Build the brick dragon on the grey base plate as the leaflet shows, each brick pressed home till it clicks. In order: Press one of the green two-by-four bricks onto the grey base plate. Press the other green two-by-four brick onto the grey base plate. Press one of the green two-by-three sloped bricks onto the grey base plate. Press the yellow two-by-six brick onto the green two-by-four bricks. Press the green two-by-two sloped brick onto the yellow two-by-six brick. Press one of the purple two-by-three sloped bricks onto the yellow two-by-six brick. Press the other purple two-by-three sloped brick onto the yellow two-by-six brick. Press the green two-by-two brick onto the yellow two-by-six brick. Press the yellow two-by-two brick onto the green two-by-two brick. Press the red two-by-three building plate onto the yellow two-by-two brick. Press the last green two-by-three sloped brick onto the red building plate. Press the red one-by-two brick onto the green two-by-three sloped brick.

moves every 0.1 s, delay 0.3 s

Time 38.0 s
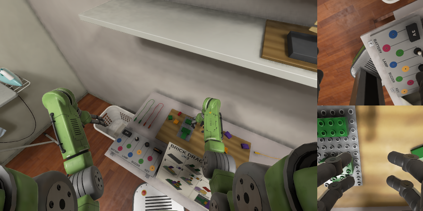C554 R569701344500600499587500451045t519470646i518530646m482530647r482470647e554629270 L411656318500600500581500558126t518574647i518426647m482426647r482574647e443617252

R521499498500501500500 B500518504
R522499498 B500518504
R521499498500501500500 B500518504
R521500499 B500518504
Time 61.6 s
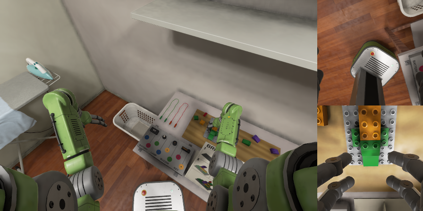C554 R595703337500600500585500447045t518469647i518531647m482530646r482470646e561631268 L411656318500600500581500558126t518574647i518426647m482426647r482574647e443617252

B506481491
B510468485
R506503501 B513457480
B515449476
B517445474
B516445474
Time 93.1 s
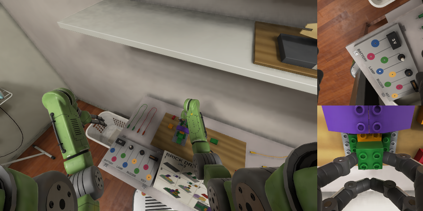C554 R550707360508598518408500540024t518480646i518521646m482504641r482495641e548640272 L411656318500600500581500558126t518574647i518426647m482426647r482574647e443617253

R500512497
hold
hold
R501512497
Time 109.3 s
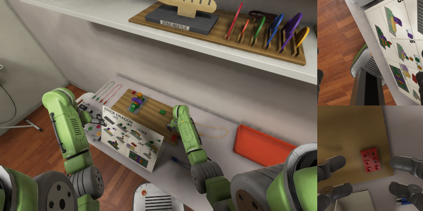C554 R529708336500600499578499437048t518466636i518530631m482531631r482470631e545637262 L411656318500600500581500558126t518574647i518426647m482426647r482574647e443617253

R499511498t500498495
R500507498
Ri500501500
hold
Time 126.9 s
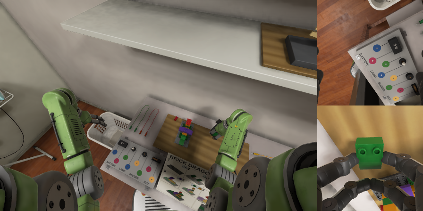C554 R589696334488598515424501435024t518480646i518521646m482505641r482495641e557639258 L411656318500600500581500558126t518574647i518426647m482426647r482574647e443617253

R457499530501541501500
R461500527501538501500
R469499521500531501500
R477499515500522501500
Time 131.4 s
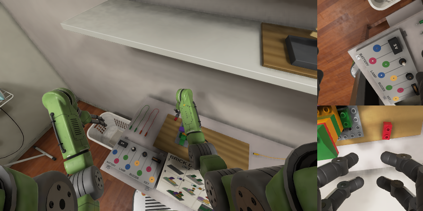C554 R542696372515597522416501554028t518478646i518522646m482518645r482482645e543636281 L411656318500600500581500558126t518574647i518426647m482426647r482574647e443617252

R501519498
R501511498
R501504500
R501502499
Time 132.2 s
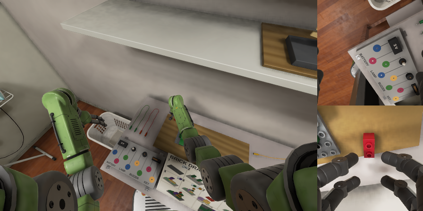C554 R537712376517596524419500559028t518478646i518522646m482522646r482478646e540634287 L411656318500600500581500558126t518574647i518426647m482426647r482574647e443617252

R501511499
R501512498
R501508499
R500505499
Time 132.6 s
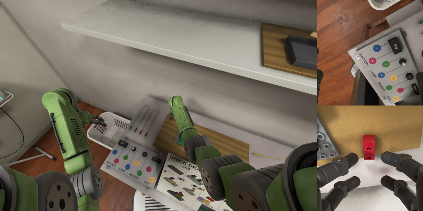C554 R537713376517596524419500559028t518478646i518522646m482522646r482478646e540634287 L411656318500600500581500558126t518574647i518426647m482426647r482574647e443617252

R500502499
hold
hold
hold
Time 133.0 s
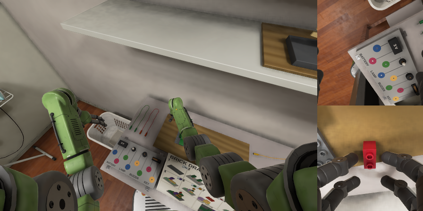C554 R537718376517596524419500559028t518478646i518522646m482522646r482478646e540634288 L411656318500600500581500558126t518574647i518426647m482426647r482574647e443617252

Rt501502500i500498500m500498500r500502500
Rt501504500i500496500m500495500r500504500
Rr500504500
Rt500504500i500496500m500495500r500504500
Rt500504500i500496500m500495500r500504500
Rm500495500r500504500
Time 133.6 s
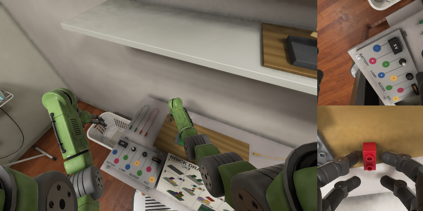C554 R537718376517596524419500559025t519480646i518521646m482521646r482479646e540634288 L411656318500600500581500558126t518574647i518426647m482426647r482574647e443617252

Rt500504500i500496500m500495500r500504500
Rt500504500i500496500m500495500r500505500
Rm500495500
Rt500498500i500501500m500495500r500505500
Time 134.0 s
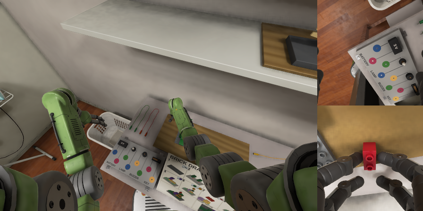C554 R537718376517596524419500559016t519485646i518516646m482515646r482484646e540634288 L411656318500600500581500558126t518574647i518426647m482426647r482574647e443617252

Rm500495500r500505500
Rm500495500r500505500
Rm500496500r500505500
Rt500505499i500493498m500493497r500507497
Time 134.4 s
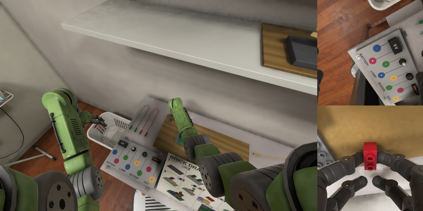C554 R537718376517596524419500559013t519486647i518515647m482509647r482489646e540634288 L411656318500600500581500558126t518574647i518426647m482426647r482574647e443617252

Rt500517493i500475489m500477486r500523487
Rt500504501i500496501m500498500r500503500
Rt500509496i500487494m500484492r500516492
Rt500521489i500471484m500470481r500531481
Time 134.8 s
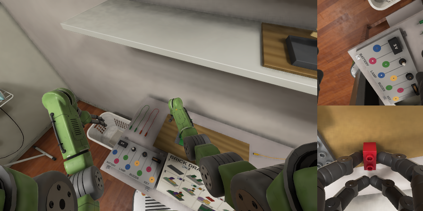C554 R537718376517596524419500559015t519485646i518515646m482506647r482493647e540634288 L411656318500600500581500558126t518574647i518426647m482426647r482574647e443617252

R501499499t500530481i500459470m500458466r500542467
R501495500i500460472m500459467r500541468
R500490499i500459472m500458467r500541468
R500481499
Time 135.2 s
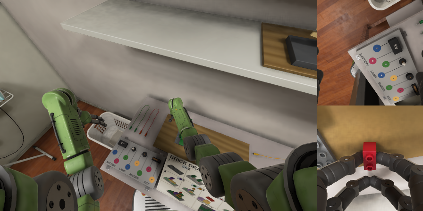C554 R537718376517596524419500559010t519487646i518513646m482505646r482494646e540634288 L411656318500600500581500558126t518574647i518426647m482426647r482574647e443617252

R501473498500498500500
R503463496500493500500
R504458492500486500500
R507457488500476500500
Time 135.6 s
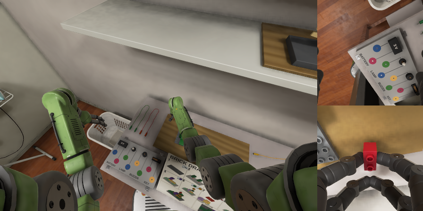C554 R537714375517596524419500559008t519488645i518513646m482504646r482495646e540635287 L411656318500600500581500558126t518574647i518426647m482426647r482574647e443617252

R509459485500468500500
R511466482499462499500
R511475481499458499500
R512486481500456500500
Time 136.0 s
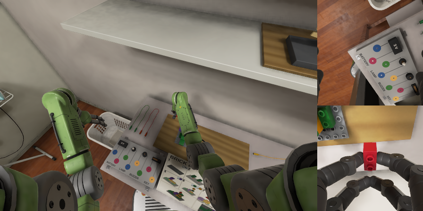C554 R538698373512595527409499541008t519488645i518513646m482504646r482495646e543637279 L411656318500600500581500558126t518574647i518426647m482426647r482574647e443617252

R512493481500455500500
R512497481500455500500
R512499481500456500500
R511500482500458500500
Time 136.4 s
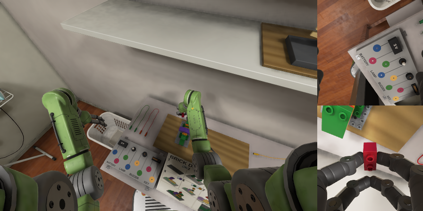C554 R542687367498595530400500492008t519488645i518513646m482504646r482495646e548638271 L411656318500600500581500558126t518574647i518426647m482426647r482574647e443617253

R509500483500461500500
R507499487500468500500
R506499491500477499500
R504500494500487499500
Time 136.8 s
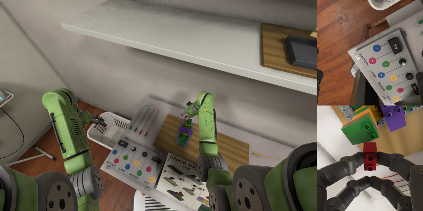C554 R546686358479595521430500429008t519488645i518513646m482504646r482495646e551638269 L411656318500600500581500558126t518574647i518426647m482426647r482574647e443617252

R502500496500494500500
hold
R500499499
hold
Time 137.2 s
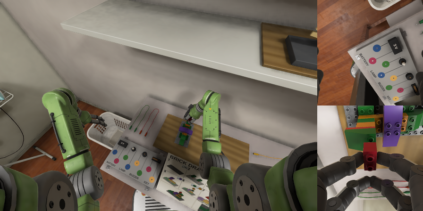C554 R549686354473595513459500409008t519488645i518513646m482504646r482495646e553636270 L411656318500600500581500558126t518574647i518426647m482426647r482574647e443617252

hold
R499505499500498500500
R499509499500497501500
R499509499
R500505499
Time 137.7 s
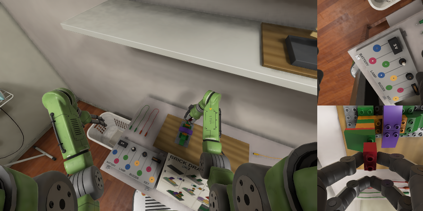C554 R549687353473595512460500408008t519488645i518513646m482504646r482495646e553636270 L411656318500600500581500558126t518574647i518426647m482426647r482574647e443617252

R500504499
R500503499
R500504499
R500506498
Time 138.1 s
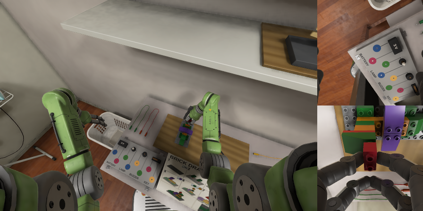C554 R548690353472595511463500407008t519488645i518513646m482504646r482495646e553637270 L411656318500600500581500558126t518574647i518426647m482426647r482574647e443617252

R500507498
R500508498
hold
hold
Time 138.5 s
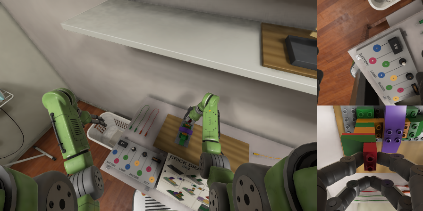C554 R548692353472595511463500407008t519488645i518513645m482504646r482495646e553637271 L411656318500600500581500558126t518574647i518426647m482426647r482574647e443617253

hold
R500503498t500521489i500467481m500467477r500533478
R500500499t500507497i500488495m500487494r500513494
R500500499t500499500i500500501m500501500r500499500
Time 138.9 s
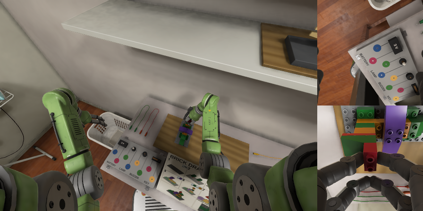C554 R549692354472595512462500407008t519488645i518513645m482504646r482495646e554637271 L411656319500600500581500558126t518574647i518426647m482426647r482574647e443617253

R500499499t500499500i500501500
Rt500499500i500501500m500501500r500499500
Rt500499499i500502499m500501499r500499499
Rt500495500i500505500m500506500r500494500
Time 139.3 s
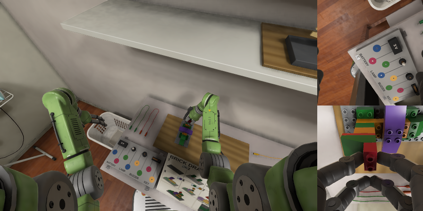C554 R548692353472595511462500407012t519486645i518514646m482506647r482493647e553637270 L411656318500600500581500558126t518574647i518426647m482426647r482574647e443617253

R500499499t500486501i500513501m500517500r500484500
R500496499t500481501i500517501m500522500r500479500
R501492499t500481501i500518500m500524500r500477500
R503485496t500489500i500511500m500516500
R506480492t500497500i500505500
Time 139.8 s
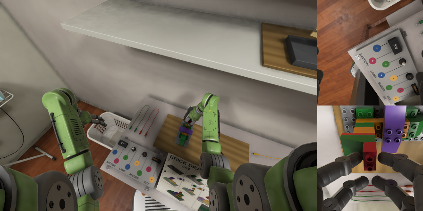C554 R548692353472595511462500407019t519483645i518518646m482509646r482490646e553637270 L411656318500600500581500558126t518574647i518426647m482426647r482574647e443617252

R513479484
R521480477
R528486469
R532494465
